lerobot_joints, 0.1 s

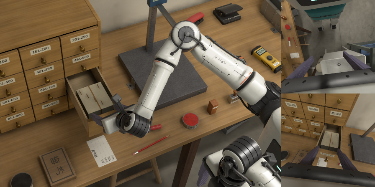R joints -52 127 30 107 -114 89 134, 448 -535 247, 7 -74 -67, -100 -9 0, 78. L joints 128 7 -89 81 127 -101 77, 372 -19 473, 0 0 -100, 0 100 0, 128. Torso joints 384. Camera 785 246 1477, -31 -52 -79, -89 45 6
{"right_j1.pos": -51.9, "right_j2.pos": 126.7, "right_j3.pos": 29.6, "right_j4.pos": 106.5, "right_j5.pos": -113.5, "right_j6.pos": 88.8, "right_j7.pos": 133.9, "right_grip.pos": 61, "left_j1.pos": 128.2, "left_j2.pos": 7.4, "left_j3.pos": -88.7, "left_j4.pos": 80.6, "left_j5.pos": 127.0, "left_j6.pos": -101.4, "left_j7.pos": 77.4, "left_grip.pos": 100, "t1.pos": 384.3}

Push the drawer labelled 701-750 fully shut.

{"right_j1.pos": -55.2, "right_j2.pos": 129.4, "right_j3.pos": 31.3, "right_j4.pos": 111.6, "right_j5.pos": -116.0, "right_j6.pos": 89.2, "right_j7.pos": 138.4, "right_grip.pos": 30, "left_j1.pos": 128.2, "left_j2.pos": 7.5, "left_j3.pos": -88.7, "left_j4.pos": 80.7, "left_j5.pos": 126.9, "left_j6.pos": -101.3, "left_j7.pos": 77.5, "left_grip.pos": 100, "t1.pos": 384.9}
